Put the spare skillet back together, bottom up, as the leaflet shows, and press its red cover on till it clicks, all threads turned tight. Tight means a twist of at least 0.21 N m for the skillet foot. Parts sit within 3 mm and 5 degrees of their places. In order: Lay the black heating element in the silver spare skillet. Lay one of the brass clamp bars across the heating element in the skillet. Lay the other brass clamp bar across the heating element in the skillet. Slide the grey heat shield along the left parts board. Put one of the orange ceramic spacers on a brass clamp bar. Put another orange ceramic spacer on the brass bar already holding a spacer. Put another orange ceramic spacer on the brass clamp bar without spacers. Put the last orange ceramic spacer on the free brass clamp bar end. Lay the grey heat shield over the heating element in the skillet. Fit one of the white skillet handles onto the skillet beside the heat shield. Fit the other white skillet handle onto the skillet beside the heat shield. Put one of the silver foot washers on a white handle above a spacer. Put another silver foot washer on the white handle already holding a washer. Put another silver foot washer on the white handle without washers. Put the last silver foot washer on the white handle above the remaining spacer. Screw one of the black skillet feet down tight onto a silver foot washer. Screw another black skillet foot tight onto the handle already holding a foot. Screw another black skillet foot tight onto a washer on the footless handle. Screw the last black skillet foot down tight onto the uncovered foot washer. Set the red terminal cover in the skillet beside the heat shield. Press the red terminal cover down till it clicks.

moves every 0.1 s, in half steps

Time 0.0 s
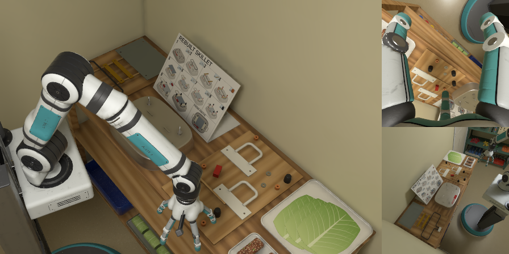C549 R509821430500600500456500590158t500410647i585472647m553573647r447573647l415472647e436692453

R498498499
Ri502499499l498499499
Ri510497495l490497495
Ri519494489l481494489
Ri518494489l482494489
Ri516495489l484495489
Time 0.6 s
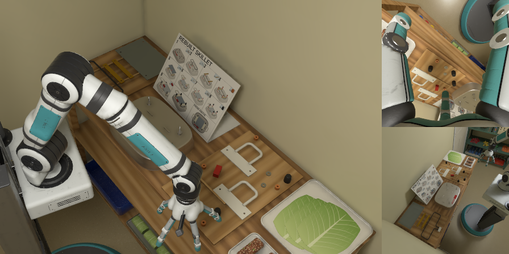C549 R509821430500600500456500590158t500410647i603466637m553573647r447573647l397466637e436692452

Ri512496491l488496491
hold
hold
hold
R497504501
R497516501e500518500
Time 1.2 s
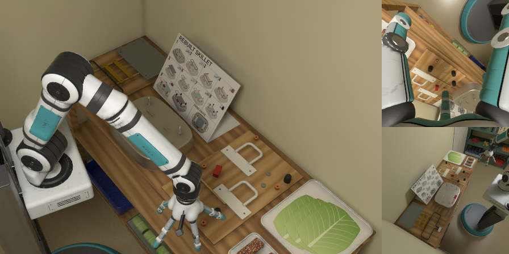C549 R509821430500600500456500590158t500410647i613463629m553573647r447573647l387463629e436692452

R498532499e500536500
R498544499e503544499
R498548499e505544499
R498546499e503542499
R498540499e500540500
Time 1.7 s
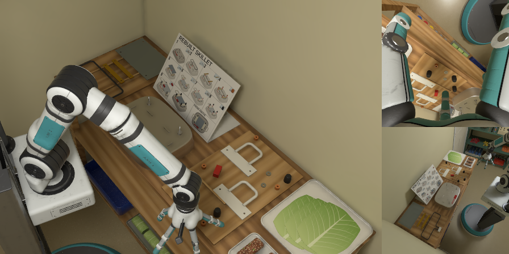C549 R509832430500600500456500590158t500410647i613463629m553573647r447573647l387463629e437703452

R497538501e500540500
R497536501e499540502
R500530500e495538501
R500518500e492530502
hold
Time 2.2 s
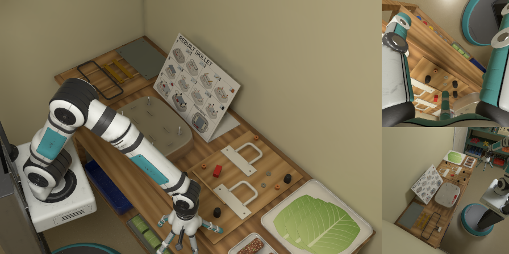C549 R509842430500600500456500590158t500410647i613463629m553573647r447573647l387463629e436713453

hold
R498500499
hold
hold
B500502501
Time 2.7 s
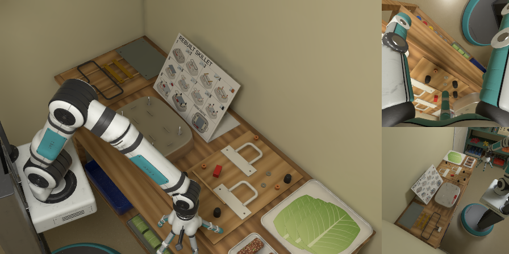C549 R509843430500600500456500590158t500410647i613463629m553573647r447573647l387463629e436713453

B501508502
B501516505
B502526508
B502535511
B503543514
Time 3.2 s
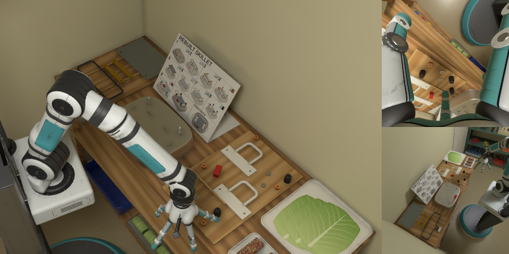C549 R507843440500600500455500589158t500410647i613463629m553573647r447573647l387463629e431713464

B503550516
B504555518
B504560519
B504564520
B503566521
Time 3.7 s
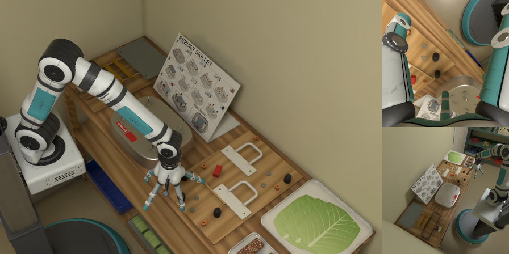C549 R496843476500600500449500586158t500410647i613463629m553573647r447573647l387463629e418713496

B503567522
B504567522
B504565521
B504563520
B504559519
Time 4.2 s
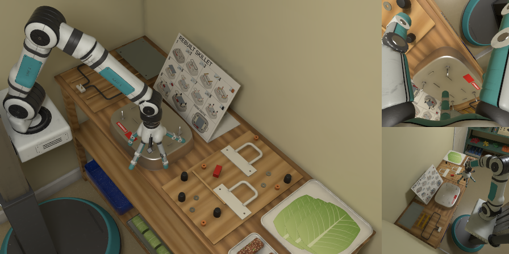C549 R478843519500600500442500581158t500410647i613463629m553573647r447573647l387463629e400713532

B503553517
B503547515
B503540513
B502532510
B501524507
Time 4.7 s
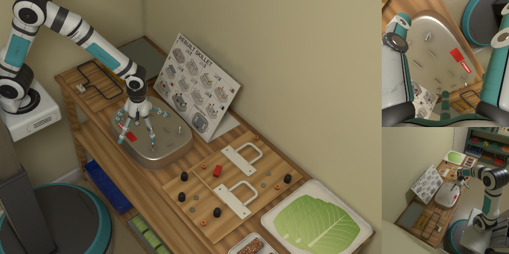C549 R464843550500600500437500578158t500410647i613463629m553573647r447573647l387463629e386713555

B501515505
hold
hold
hold
hold
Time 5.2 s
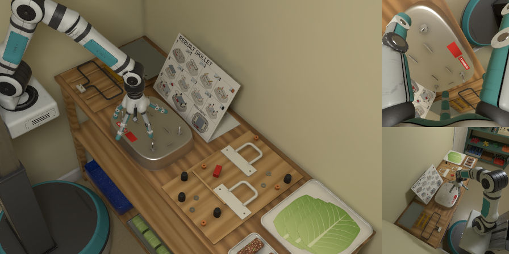C549 R461843555500600500436500577158t500410647i613463629m553573647r447573647l387463629e384713559

hold
R479504523500506500500t500502500m499499500r501499500
R460512548500514500500t500505500m497496500r503496500
R444516569500524500500t500508500m495493500r505493500
R434518582500532500500t500510500m494492500r506492500
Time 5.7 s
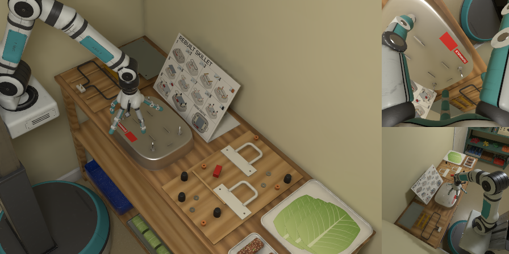C549 R454845564500600500445500583153t500415647i613463629m550569647r450569647l387463629e380712562

R428522589500538500500t500510500m494492500r506492500
R427524591500544500500t500508500m494492500r506492500
R428524592503550499500t500506500m494491500r506491500
R428524592503554499500t500505500m494491500r506491500
R427526591502556501500t500506500m494491500r506491500
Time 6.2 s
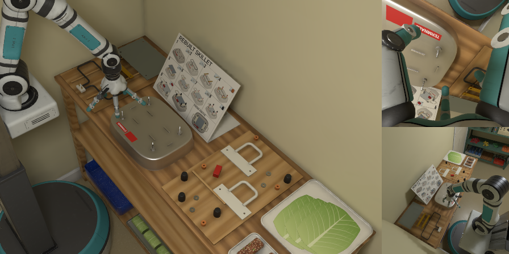C549 R434852590501600499486501599124t500428647i613463629m540556647r460556647l387463629e373710569

R427526591502558501500t500507500m494491500r506491500
R427526591502558501500t500507500m494491500r506492500
R428528592502558501500t500508500m497497500r503497500
R428528592502556501500t500508500m497497500r503497500
R428528592502554501500t500508500
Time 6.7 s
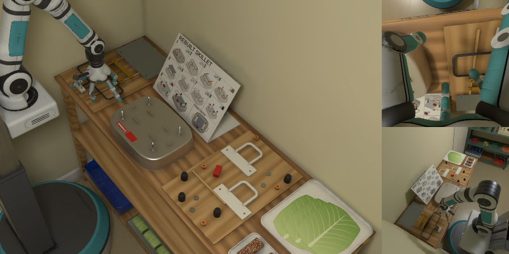C549 R414860616500600499540501592101t500439647i613463629m534546647r466547647l387463629e372711581

R429530591503550499500i499500501m494492499r506492499l501500501
R430532589503546499500t500499500i500500499m500499500r500499500l500500499
R435532585503538502500t500501500
R441532574503530502500m502503500r498502500
R454530557502522501500i504499496l496499496
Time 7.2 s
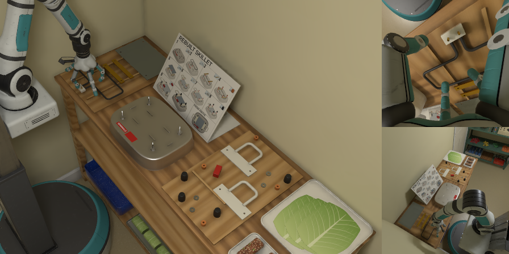C549 R395869640501600499573500569094t500444647i610464632m532544647r468544647l391464632e370717598

R470528538502514501500i504499496l496499496
R487516518t500501500
R497504505502502501500i504499496l496499496
hold
hold
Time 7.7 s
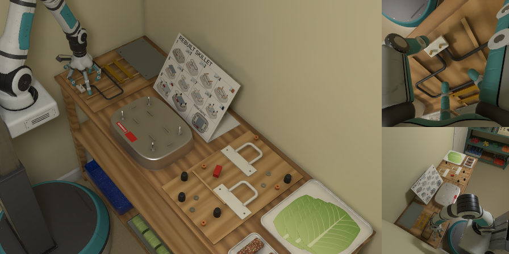C549 R391873646500600499577500563094t500445647i611464631m532545647r468544647l389464631e370720604

hold
Ri503499497
R500498496
R501496494
hold
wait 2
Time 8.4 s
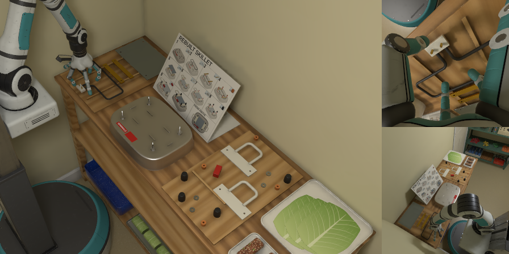C549 R391873645500600499577500563094t500445647i612464630m532545647r468544647l389464631e370720603

R500520496
R502538497502500501500
R502538497
R502530497
R499522497
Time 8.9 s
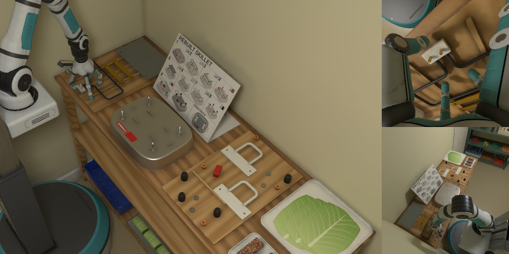C549 R392880645500600500577500563094t500445647i612464630m532545647r468544647l389464631e374725609

R499516497
hold
hold
R499498497t500502500i501500499m499498500r501499500l498499498
Rt500505500m497496500r503496500
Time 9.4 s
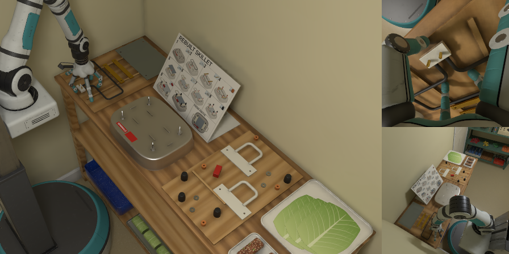C549 R392883645500600500577500563093t500446647i611464631m532544647r468544647l389464631e374726611

hold
Rt500505500i502499498m497496500r503496500
Rt500506500m497496500r503496500
Rt500506500m497496500r503496500
Rt500503500m497496500r503496500
Rt500503499m499498500r501498500l499500499
Rt500507498i499500501m498496499r503496499l501500501
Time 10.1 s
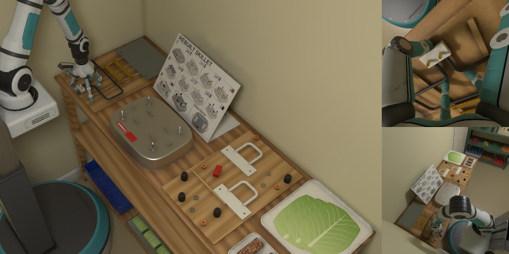C549 R392883645500600500577500563080t500452647i612464630m528539647r472539647l389464631e374726611

Rt500510497i495502505m497494498r504494498l505502504
Ri492503507l507502506
Rt500510498m496494499r503493499l507502505
Ri494502505r503493499l506502505
Rt500509498i494502504m497494499l506502505
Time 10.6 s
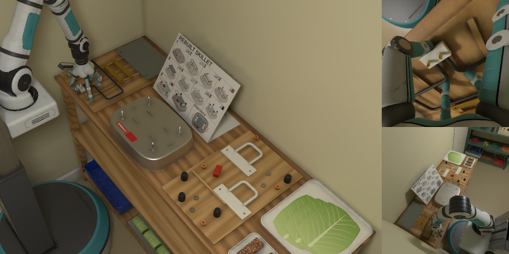C549 R392883645500600500577500563078t500454647i604467637m526538646r473539647l397466637e374726611

Rm498494499l506502504
Ri497501502m499494499r503492498l503501502
R499490497i495501503l502501501
R499482497i494502503r502492499l503501502
R502472497
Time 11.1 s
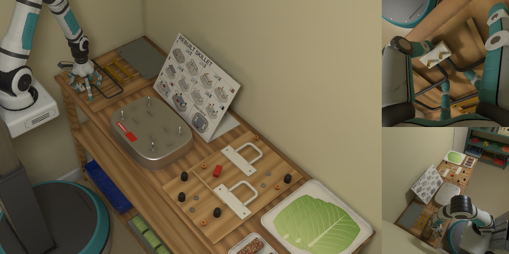C549 R392881645500600500577500563078t500454647i595469642m526538646r473539647l403468641e374725610

R507462492i496501502m499493499l503501502
R520450475i495501502
R533442457
R550442439
R561448425i498501501r501491498
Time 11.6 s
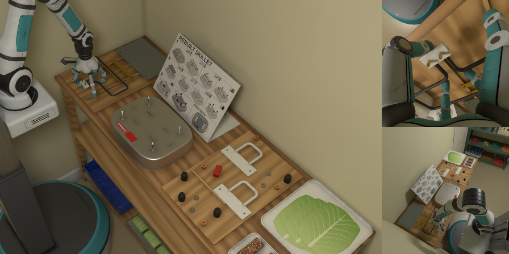C549 R401867635499600500577500564077t500453647i590470645m527538647r473539647l405469643e372716596

R568454417
R572460415
R573466413
R573470413
R573474413
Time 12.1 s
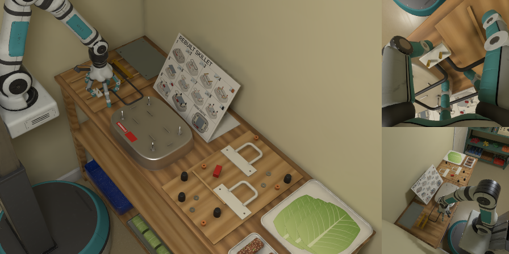C549 R421858611499600501577500564077t500453647i589471645m527538647r473538647l405469643e373711579

R574476412
R575478410
R577480411
R577484411m500494499r500492498
R576490413
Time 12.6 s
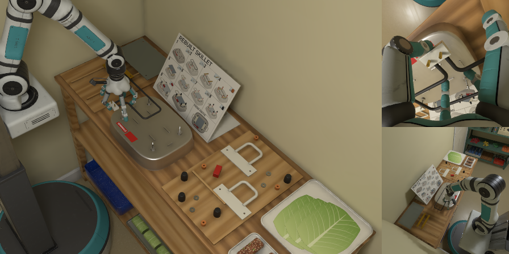C549 R441853587499600501577500563077t500453647i589471645m527538647r472538646l405469643e378711570

R570494418
R563498426
R548506443
R534512460
R517508480
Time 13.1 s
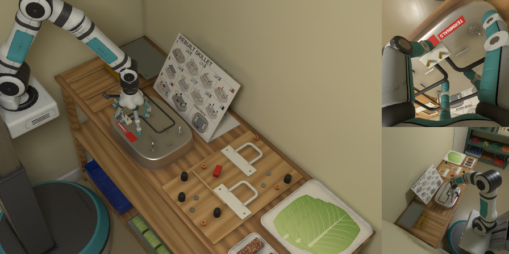C549 R455854571499600500577500563077t500453647i589471645m527538647r472538646l405469643e387715564

R504502493
Rm501493499
hold
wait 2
R497498501
hold
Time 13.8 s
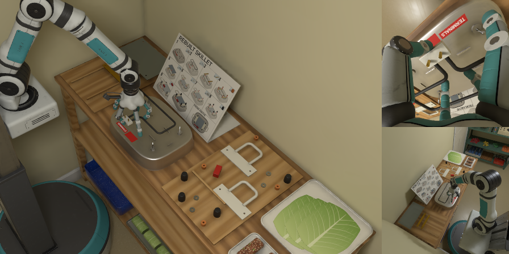C549 R455854571500600500577500563077t500453647i589471645m527537647r472538646l405469643e388715564

hold
hold
R508504484501500498500
R518514471503500499500
R516532473
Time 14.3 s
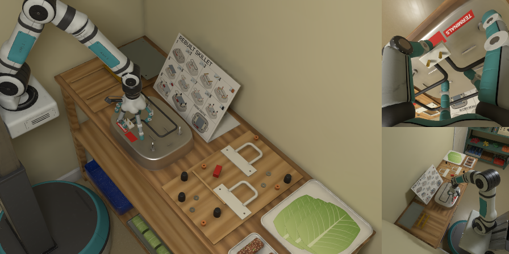C549 R457857567500600501577500563077t500453647i589471645m527537647r472538646l405469643e390716563

R511546481
R503546490501502498500
R499538497
R497528498
R498522499m502494499r500492499
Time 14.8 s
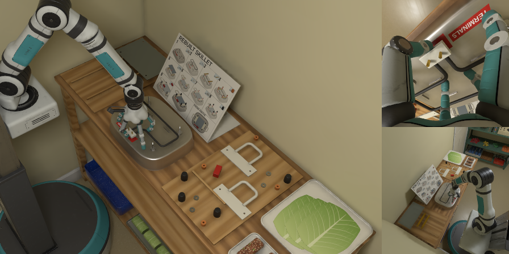C549 R458868565500600501578499563077t500453647i589471645m527537647r472538646l405469643e400722562

R498516499
R497512501t500507498m501496499r500494499
R497506501t500502500m500498500r500498500
Rt500499500m500501500r500501500
hold
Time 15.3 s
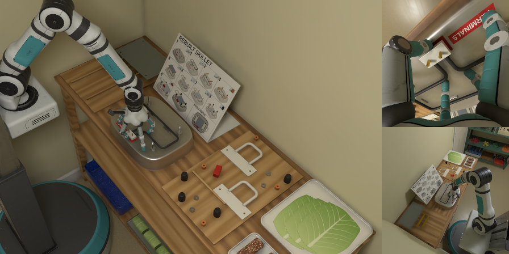C549 R458871566500600501578499563080t500451647i589471645m527538647r472539646l405469643e402724563

Rt500499500m501501500r499501500
hold
Rt500497500m502503500r497503500
Rt500496500i508497496m504504500r496505500l494498496
Ri513496492r497504500l490497493
Ri513496492l490497493
